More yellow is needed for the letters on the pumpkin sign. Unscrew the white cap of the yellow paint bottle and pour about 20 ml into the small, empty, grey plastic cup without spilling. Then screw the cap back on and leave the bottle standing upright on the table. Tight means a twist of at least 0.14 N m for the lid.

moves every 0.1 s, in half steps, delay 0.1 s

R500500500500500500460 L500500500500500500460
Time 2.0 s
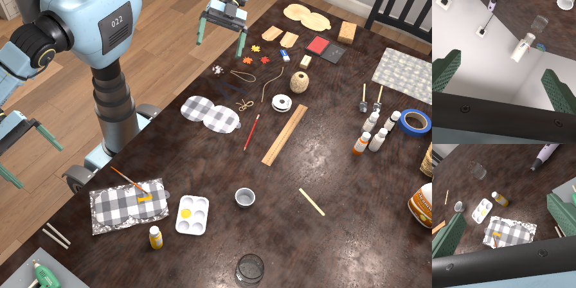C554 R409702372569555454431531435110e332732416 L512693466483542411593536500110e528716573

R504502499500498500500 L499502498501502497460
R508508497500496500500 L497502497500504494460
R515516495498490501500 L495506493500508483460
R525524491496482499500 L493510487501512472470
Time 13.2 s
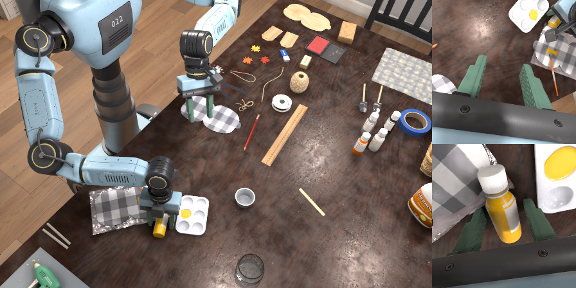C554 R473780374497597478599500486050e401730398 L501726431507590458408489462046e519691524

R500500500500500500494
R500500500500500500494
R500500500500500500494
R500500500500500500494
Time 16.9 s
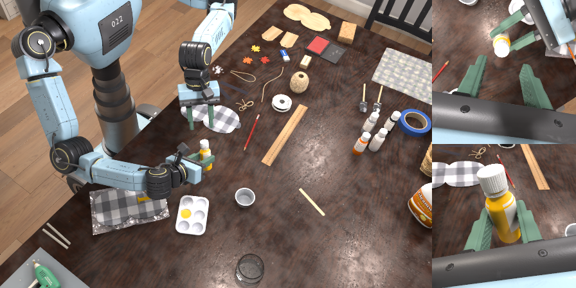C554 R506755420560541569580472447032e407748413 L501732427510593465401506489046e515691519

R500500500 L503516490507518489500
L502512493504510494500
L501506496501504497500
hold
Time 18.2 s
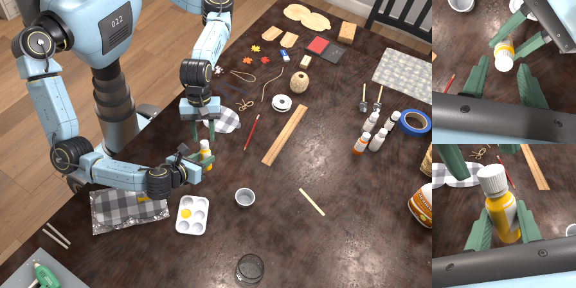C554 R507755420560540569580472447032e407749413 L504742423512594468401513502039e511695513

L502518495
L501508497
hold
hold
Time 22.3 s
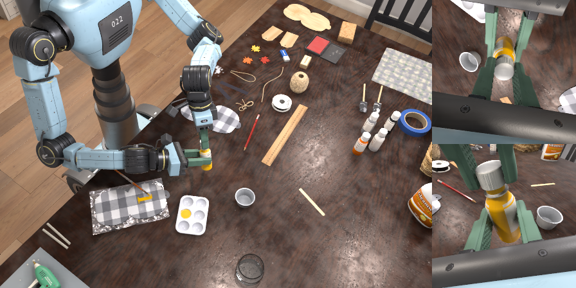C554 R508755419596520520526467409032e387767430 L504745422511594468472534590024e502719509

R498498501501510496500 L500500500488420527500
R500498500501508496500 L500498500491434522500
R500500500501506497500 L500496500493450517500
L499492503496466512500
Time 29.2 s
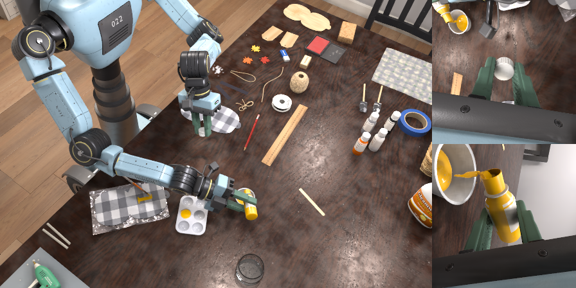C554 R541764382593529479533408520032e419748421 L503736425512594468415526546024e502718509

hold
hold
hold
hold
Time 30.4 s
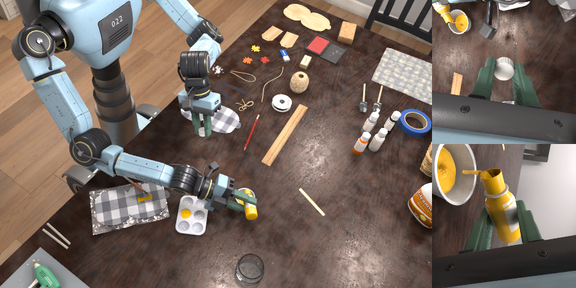C554 R541764382593529479533408519032e419748421 L503736425512594468415526546024e502718509

R501512496524500502500
R501516496533500503500
R501516497539500503500
R499512498539500503500
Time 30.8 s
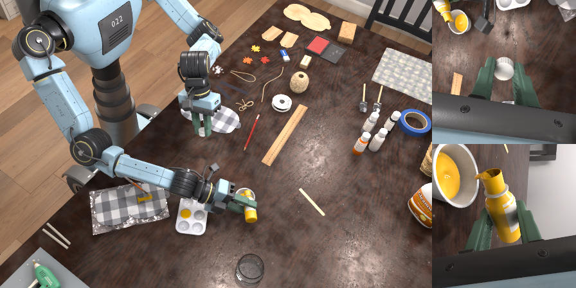C554 R541767381593534486535406498032e421746419 L503736425512594468415526546024e502718509

R500506500533500503500
R500500500524500502500
R500498500520500502500
R500494500517502500500
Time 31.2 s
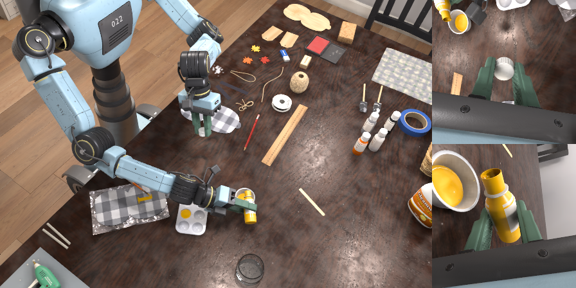C554 R541768382592538493536409481032e423744419 L503736425512594468415526546024e502718509

R499494503522502501500
R499496504529500503500
R499496504537500504500
R499496509544500504500
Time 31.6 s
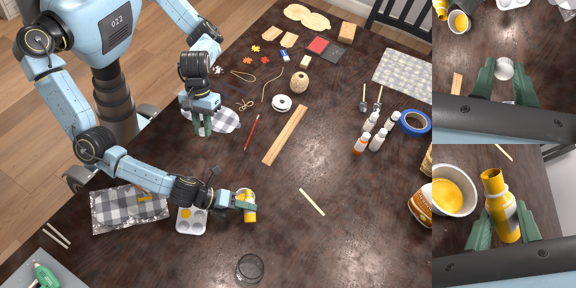C554 R541766382592540502537416460032e425741418 L503736425512594468415526546024e502718509

R495490515543500502500
R487486524542502500500
R473480537541504496500e463536503
R457476551538506493500e436558506
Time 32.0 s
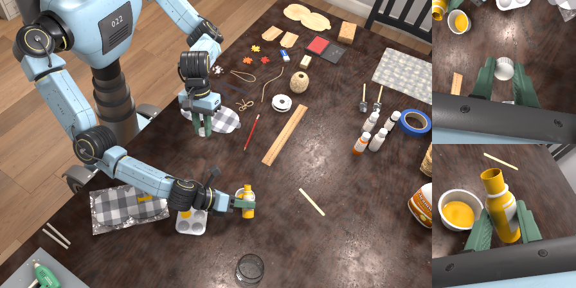C554 R538763388592538513537433435032e422743418 L503736425512594468415526546024e502718509

R440472566533508491500e413570512
R427472576532508489500e403572519
R422474585533510486500
R421478587535510485500
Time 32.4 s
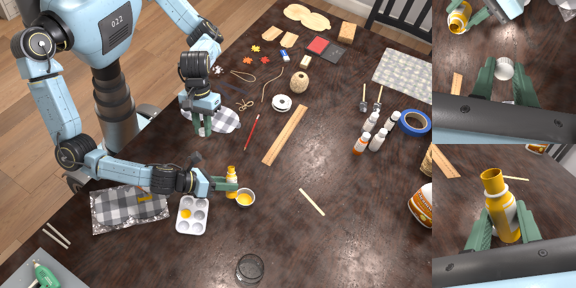C554 R523758403595528514527448419032e402758422 L503736425512594468415526546024e502718509

R427482581533510486500 L500502500
R435484569528508488500 L501506497
R455488548518506491500 L502516493
R474494528511504496500 L501522491
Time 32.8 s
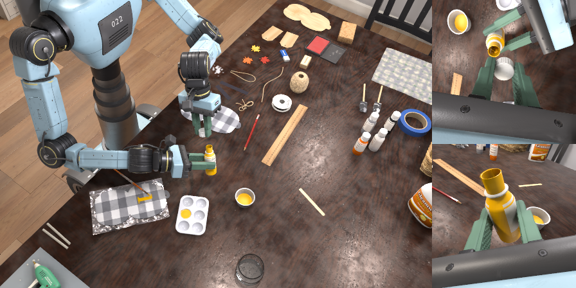C554 R509755417598517512518464409032e386767431 L503737425512594468415526546024e502718509

R489498512506502498500 L503522490
R498500505 L502516493
L501508496
hold
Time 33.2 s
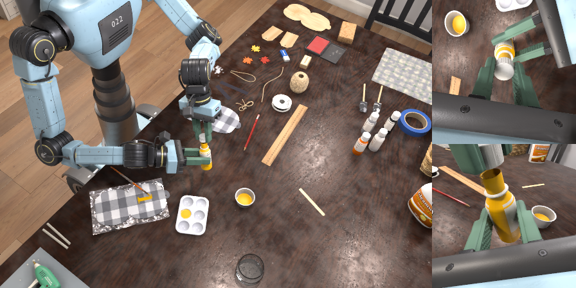C554 R507754419598516512517466407032e385768433 L503741423512594468415526546024e501719509

L500500500
hold
hold
hold
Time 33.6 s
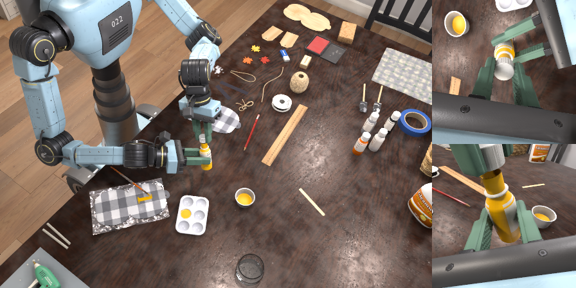C554 R508755419598516512517466407032e385768433 L503741423512594468415526546024e501719509

hold
hold
L501502502
L501504502
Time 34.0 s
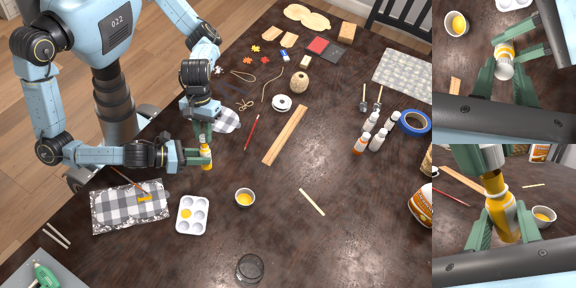C554 R508755419598516512517466407032e385768433 L503741423512594468415526546024e501719509

L501504502
L500504500
L499506498
L501508497
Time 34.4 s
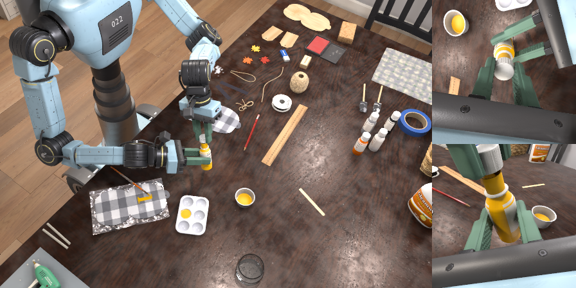C554 R508755419598516512517466407032e385768433 L503742423512594468415526546024e501720509

L501506497
L501506497
L499506498
L499508498
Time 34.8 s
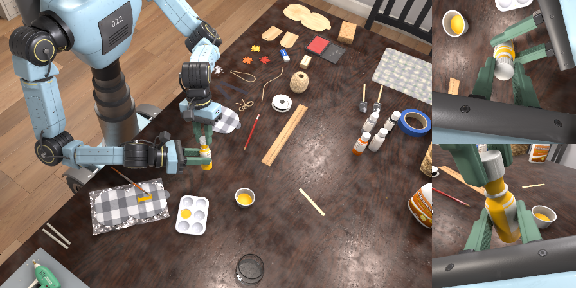C554 R508755419598516512517466407032e385768433 L504743423512594468415526546024e501720509

hold
hold
hold
R500500500500500500490 L501506497
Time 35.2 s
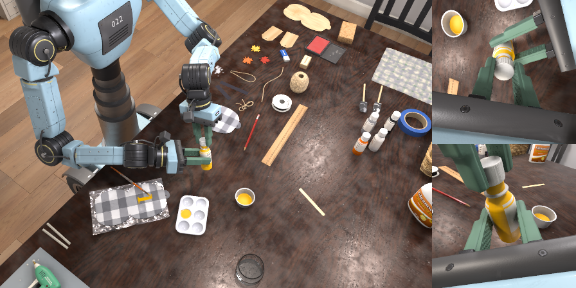C554 R508755419598516512517466407032e385768433 L504744423512594468415526546024e501721509

L502512495500502500500
R500500500500498500500 L502512495501510497500
L501506497502522493500
R499496504500494500500 L500504500504538486500
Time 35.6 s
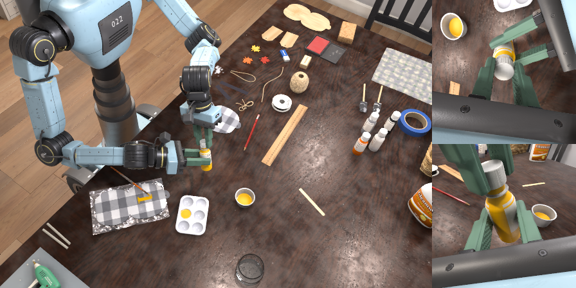C554 R508755418598517512518466407032e385768433 L504745422511594468418527551024e501721509

R499496504498490501500 L500504500508556480500
R501496502499488503500e504490482 L501502497510578473500
R501496502498486505500 L501502497511596466500
R499496504498484505500 L502502499513604464500
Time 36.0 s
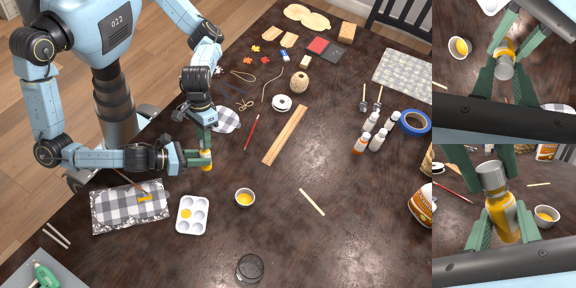C554 R508755419596520520526466410032e386766429 L504745422512594468465534587024e504717510

R499498504498484505500 L500504500513604464500
R501498502498484505500 L501504497513604464500
R501498502498484505500 L502504499515604463500
R499498503498486505500 L500504500515604463500
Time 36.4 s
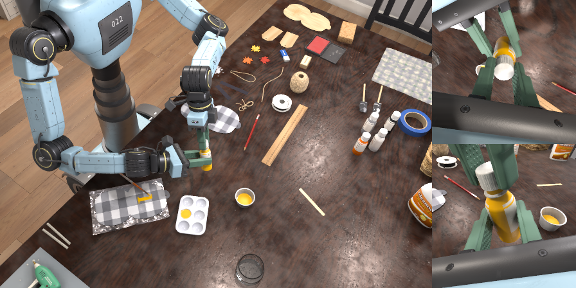C554 R507755419592523531537466414032e388762424 L504745422511594468544524587024e507712511

R499498503498486505500 L500504500513606464500
R501498502498486505500 L500502500513606464500
R501498502498484505500 L501504497512604462500
R499498503498486505500 L499504498512604462500
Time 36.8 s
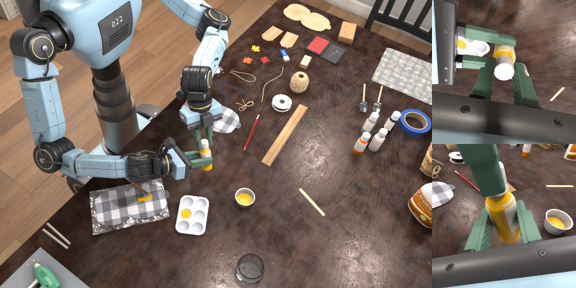C554 R507755419587527540548466419032e390760420 L504746422511594468595499530024e509707512

R499498503498486507500 L500502500513604464500
R499500503498486507500 L500504500515604463500e500490500
R501500502500486506500 L499504498513604464500
R501500502500486506500 L499504498513604464500
